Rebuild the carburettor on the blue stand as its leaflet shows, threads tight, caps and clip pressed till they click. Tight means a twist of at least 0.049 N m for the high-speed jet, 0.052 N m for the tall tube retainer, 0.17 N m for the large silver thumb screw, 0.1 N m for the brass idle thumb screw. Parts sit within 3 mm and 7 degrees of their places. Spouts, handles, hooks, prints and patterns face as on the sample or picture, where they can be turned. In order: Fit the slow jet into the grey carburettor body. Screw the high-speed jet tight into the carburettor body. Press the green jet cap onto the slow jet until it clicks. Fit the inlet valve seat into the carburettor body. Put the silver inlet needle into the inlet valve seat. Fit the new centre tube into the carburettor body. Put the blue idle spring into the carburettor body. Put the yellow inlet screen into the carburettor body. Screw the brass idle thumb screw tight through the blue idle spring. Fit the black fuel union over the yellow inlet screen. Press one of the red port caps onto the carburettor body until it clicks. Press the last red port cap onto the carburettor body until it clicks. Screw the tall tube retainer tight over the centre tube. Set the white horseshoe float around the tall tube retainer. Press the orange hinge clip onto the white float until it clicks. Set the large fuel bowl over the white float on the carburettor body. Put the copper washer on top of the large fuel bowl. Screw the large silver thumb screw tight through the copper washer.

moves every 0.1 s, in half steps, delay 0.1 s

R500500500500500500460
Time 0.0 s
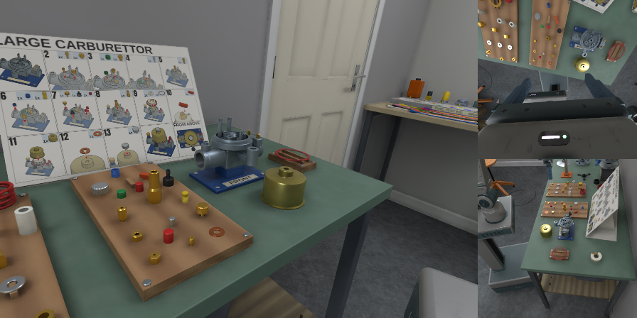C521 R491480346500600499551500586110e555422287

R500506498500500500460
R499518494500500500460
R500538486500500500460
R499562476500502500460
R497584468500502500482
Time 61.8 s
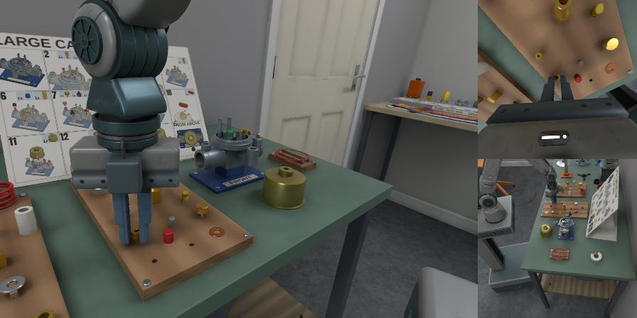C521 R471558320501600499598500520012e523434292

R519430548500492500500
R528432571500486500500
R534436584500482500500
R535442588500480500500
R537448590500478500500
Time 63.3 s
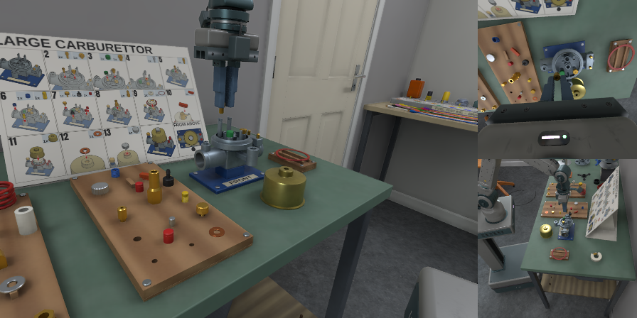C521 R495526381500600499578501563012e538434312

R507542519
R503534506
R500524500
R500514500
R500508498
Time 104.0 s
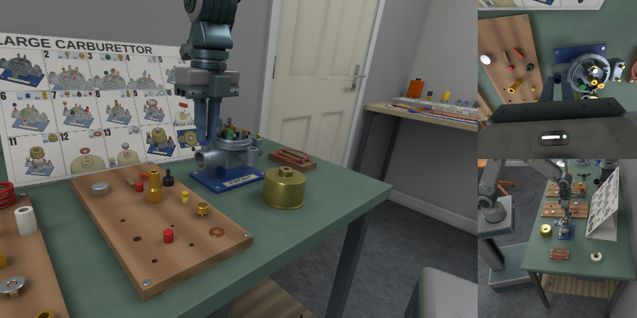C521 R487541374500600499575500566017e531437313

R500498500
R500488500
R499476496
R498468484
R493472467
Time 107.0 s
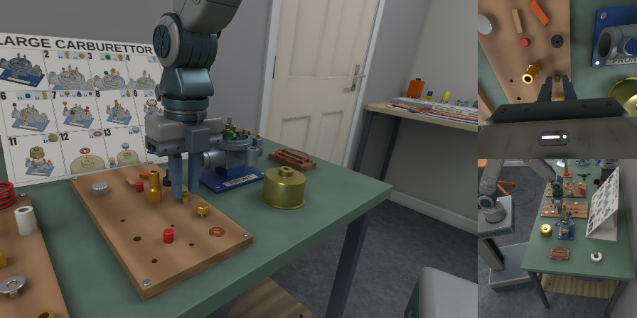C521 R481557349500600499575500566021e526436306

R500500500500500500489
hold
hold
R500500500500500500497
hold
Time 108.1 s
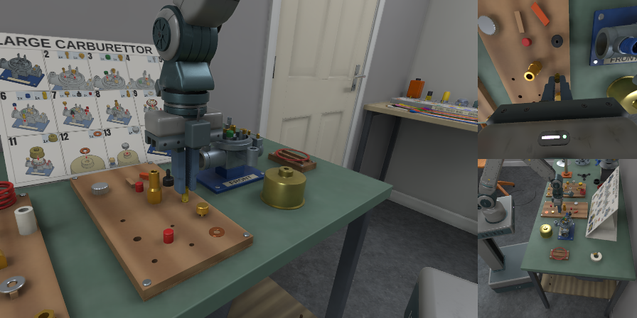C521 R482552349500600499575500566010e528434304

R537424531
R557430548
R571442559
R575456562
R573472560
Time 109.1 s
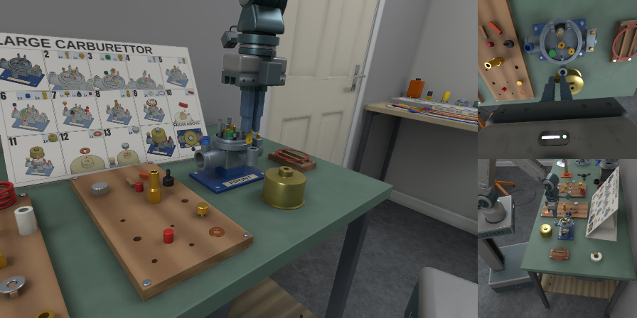C521 R508534371500600499575500566010e543429305

R509508507
R504506501
R500504500
hold
hold
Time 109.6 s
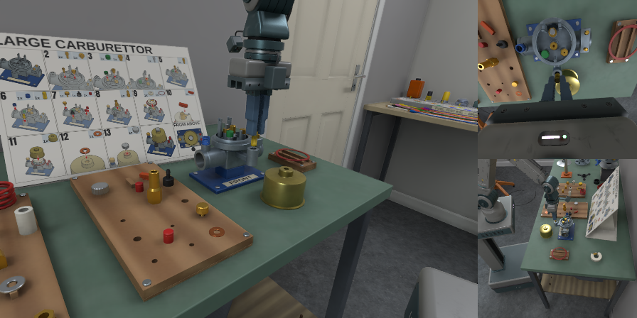C521 R509536373500600499575500566010e543430307

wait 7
R500502500
R500504500
R500508500
R500510500
R500510500
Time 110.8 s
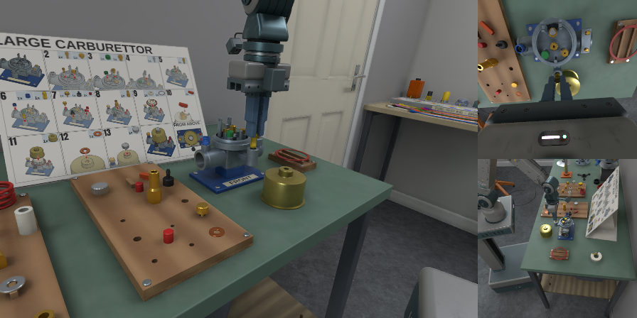C521 R509537373500600499575500566010e543430307

R500510500
R500510500
R500510500
R500510500
R500510500
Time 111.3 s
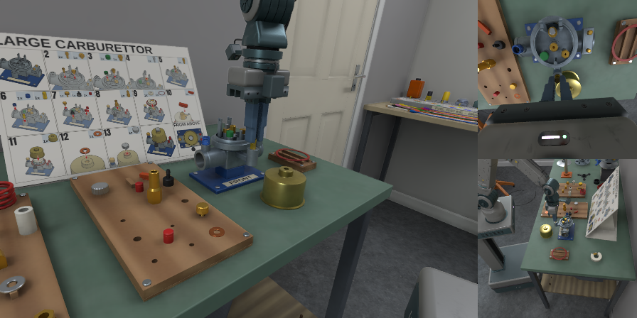C521 R509539373500600499575500566010e542431308

R500510500
R500510500
R500510500
R502508500
hold
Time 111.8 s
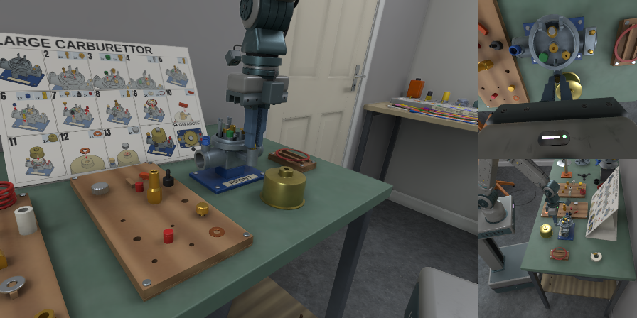C521 R509542373500600499575500566010e541431309

hold
hold
R500502500500500500507
hold
hold
hold
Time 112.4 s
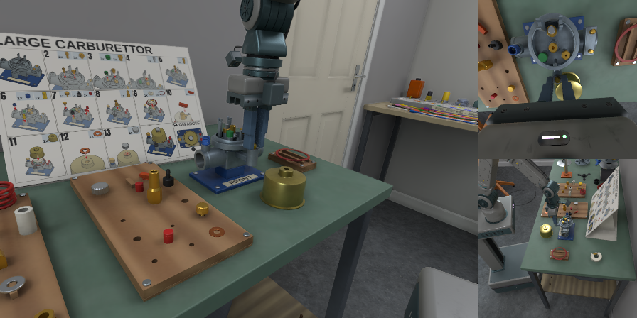C521 R509542373500600499575500566017e541431310

R500496500
R500488500
R498478498500498500500
R490472485500486500500
R481474468500472500512
R470490448500452500500
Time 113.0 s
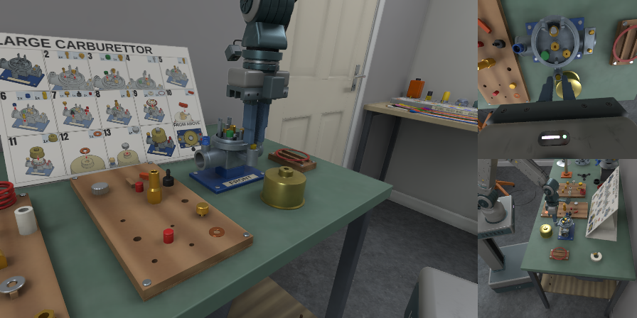C521 R509539372500600499573500568017e542430308

R460508433500436500500
R456520430500424500500
R458526431500420500500
R462530435500424500500
R465532438498428500500
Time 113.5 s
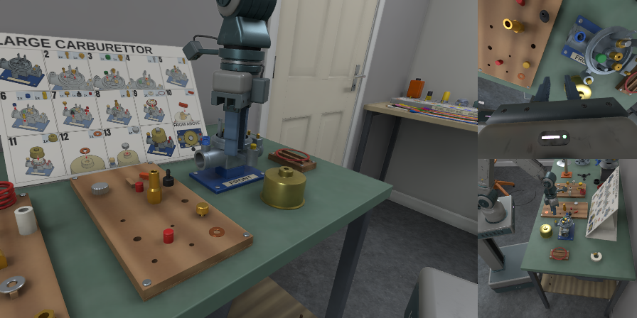C521 R500540356500600500525500597029e544428302

R468532444498438500500
R471534452500448500500
R476532459500460500500
R481528468500470500500
R487522480500482500500
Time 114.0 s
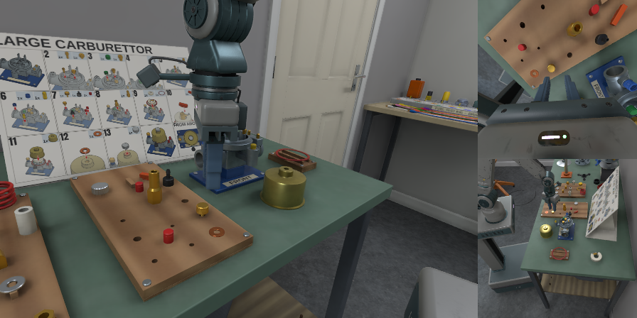C521 R492549342500600499474501596029e540429302

R492516489500490500500
R495510495500494500500
R500506498
hold
hold
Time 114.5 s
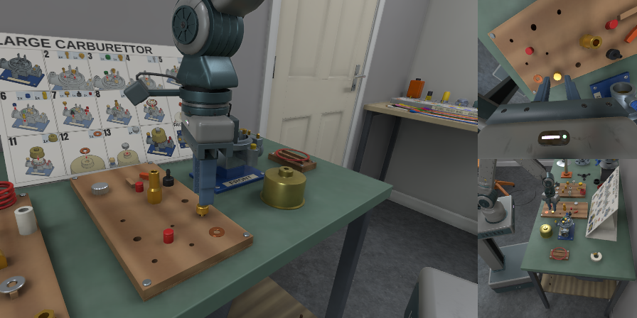C521 R490553339501600499464501593029e538430303

hold
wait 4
R500508500
R500518500
R500524500
R500522500
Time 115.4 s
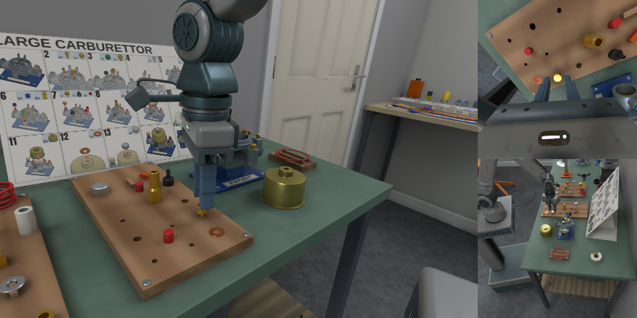C521 R490555339501600499464501593029e537431304

R500514500
R500508500
hold
R500502500500500500484
hold
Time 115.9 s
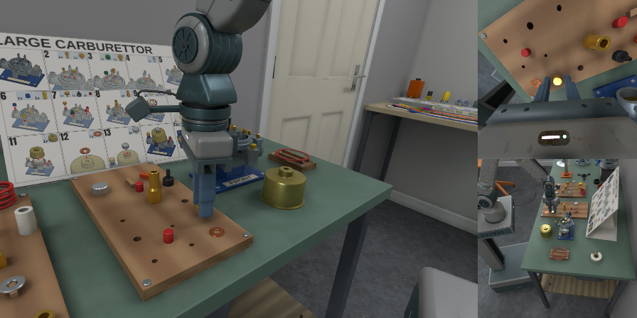C521 R490558339501600499464501593028e535432306

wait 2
R500498502500500500495
R500488502
R500474502500498500500
R500450512500484502500
R498432529500466500500
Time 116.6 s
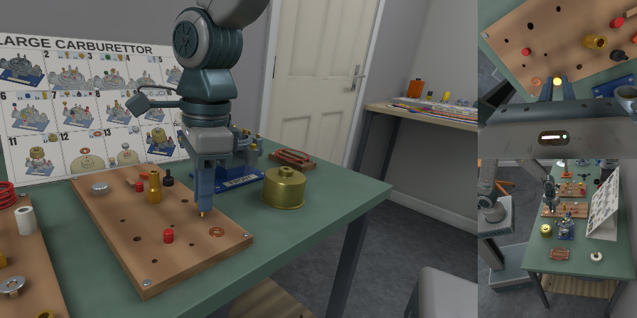C521 R490555339501600499464501593017e537431305

R495428551500442500500
R493436568500422500500
R494446574500412500500
R496452571500410500500
R493460568500412500500
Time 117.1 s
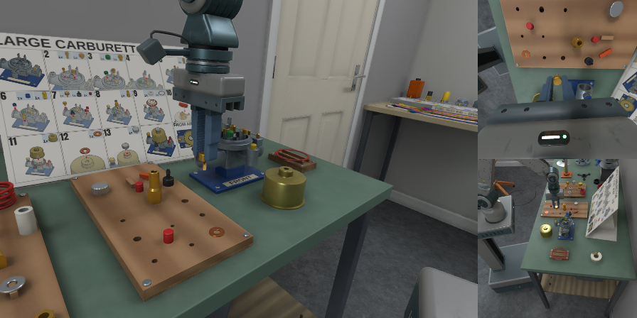C521 R489539352500600499421501562017e543430307

R493466568500416500500
R495472565500424500500
R496476559500436502500
R495490549500452502500
R495506537500466500500
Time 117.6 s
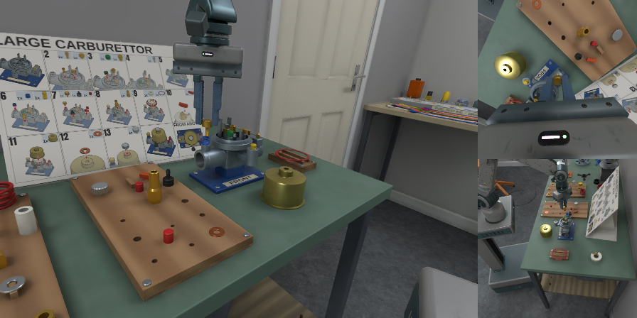C521 R487530369500600499400500497017e545433316

R497518521
R499520508502494500500
R500516500
R502510498
R500504500
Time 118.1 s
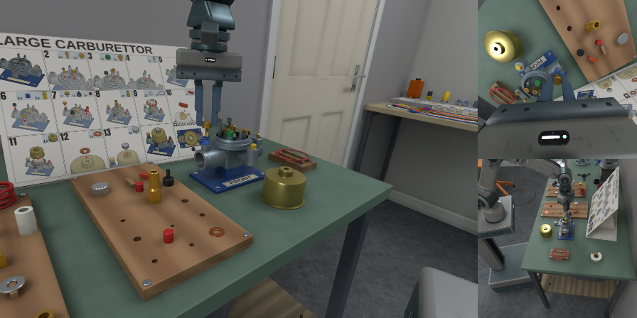C521 R486534374500600499402500481017e544436321

hold
R500500500
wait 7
R500502500
R500504500
R500508500
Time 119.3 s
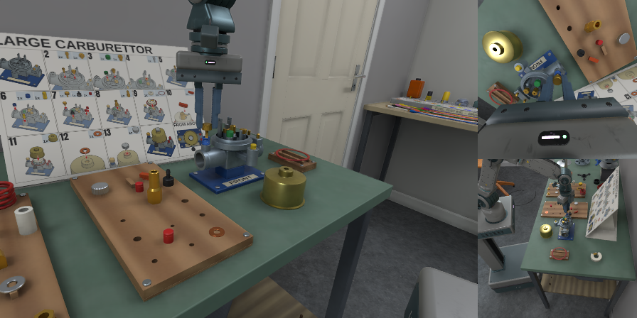C521 R487534374500600500402500481017e544436321

R500508500
R500510500e492502499
R500508500
R500508500
R500508500
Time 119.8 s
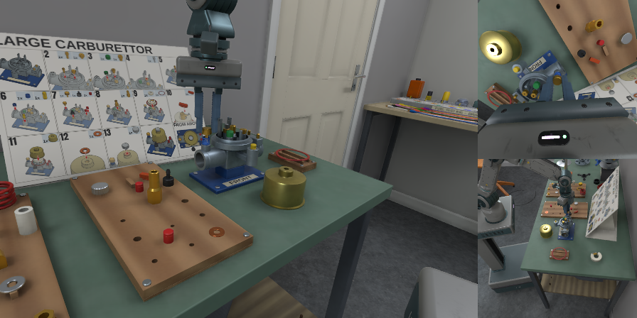C521 R486537374500600499402500481017e543437321

R500510500
R500510500
R500500500
hold
hold
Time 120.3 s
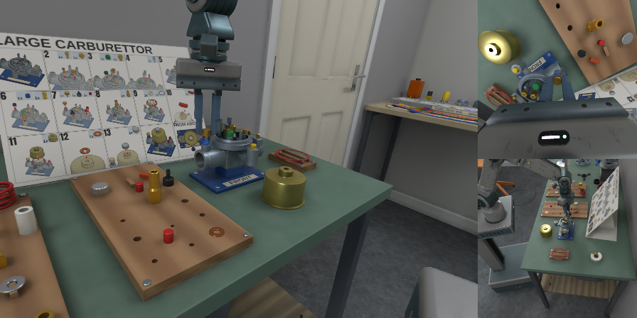C521 R486537374500600499402500481017e543437321

hold
hold
hold
R500500500500546500500
R502500500500592500500
R502500500500614500500
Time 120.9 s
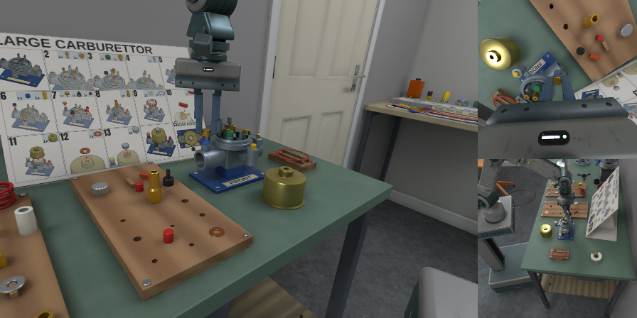C521 R486537374500600499400500501017e542437321

R502500500500616500500
R500500500500616500500
R500500500500616500500
R500500500500616500500
R500500500500616500500
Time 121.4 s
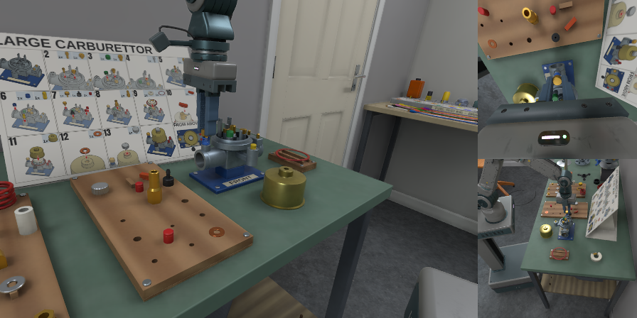C521 R486537374500600499449501586017e537436317

R500500500500616500500
R500500500500616500500
R500500500500616500500
R500500500500616500500
R500500500500618500500
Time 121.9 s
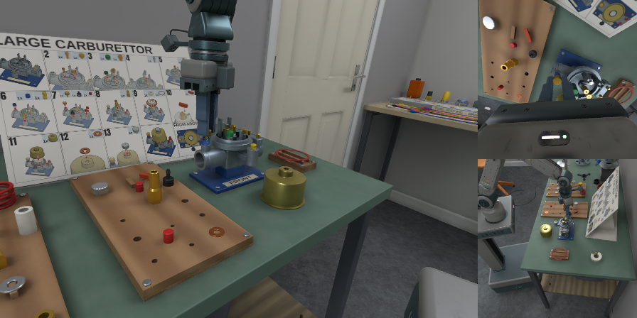C521 R486537374500600499547500588017e532436312

R500500500500618500500
R500500500500616500500
R500500500500616500500
R500500500500616500500
R500500500500616500500
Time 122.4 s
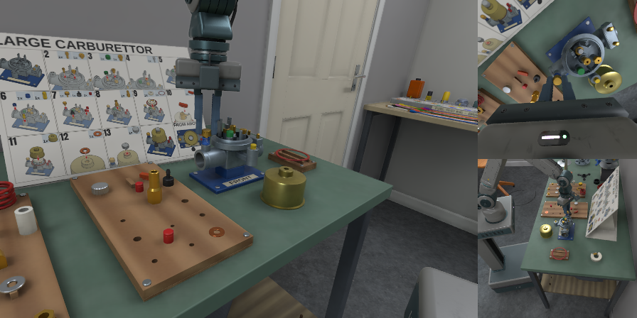C521 R486537374500600499600500504017e526437308

R500498500500616500500
R500498500500616500500
R500498500500616500500e467510478
R500498500500616500500
R500498500500616500500
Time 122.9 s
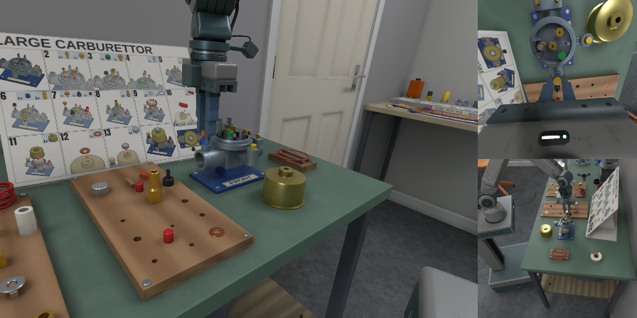C521 R486538374500600499555499417017e520439304

R500498500500616500500
R500498500500616498500
R500498500500610498500
R500498500500572500500
R500498500502522500510
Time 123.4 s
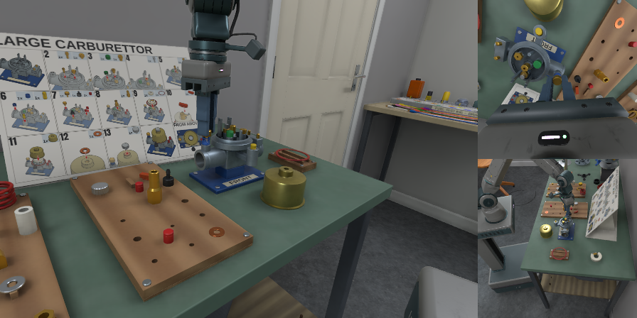C521 R486538374500600499461499408017e512443299

R500498500500458500507
R500500500500410500500
R502500502500388500500
R502500500500384500500
R500500498500382500500
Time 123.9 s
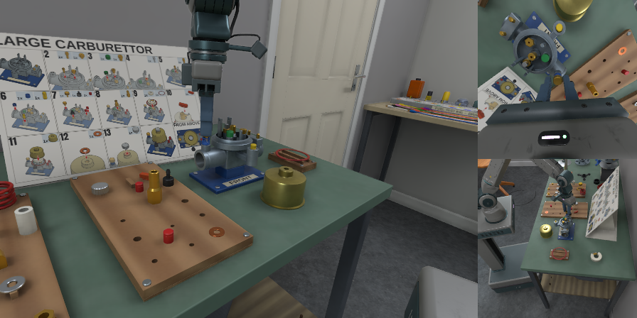C521 R486537374500600500516499401024e515441301

R500500500500382500500
R500500500500382500500
R500500500498382500500
R502500500498382500500
R502500500500384500500
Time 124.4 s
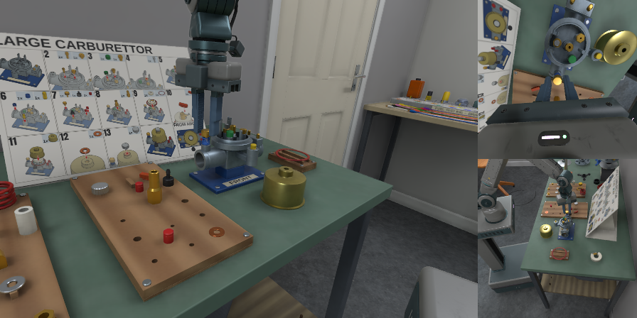C521 R486538374500600499593499464024e523438306

R500500500500384500500
R500500500500382500500
R500500500500382500500
R502500500500382500500
R500500500500382500500
